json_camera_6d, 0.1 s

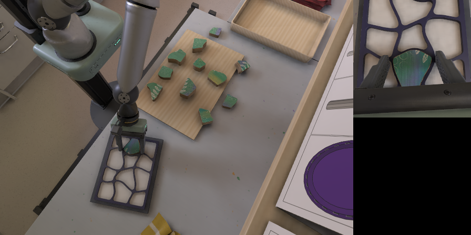R -164 112 729, -5 84 54, -99 -10 6, 70. Camera 758, -3 -33 -94
{"arm": {"position": [-0.164, 0.112, 0.729], "rotation": [-0.108, 0.538, -0.836, -0.993, -0.098, 0.065], "gripper": 0.070}}

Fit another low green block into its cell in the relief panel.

{"arm": {"position": [-0.164, 0.110, 0.724], "rotation": [-0.108, 0.538, -0.836, -0.993, -0.098, 0.066], "gripper": 0.070}}
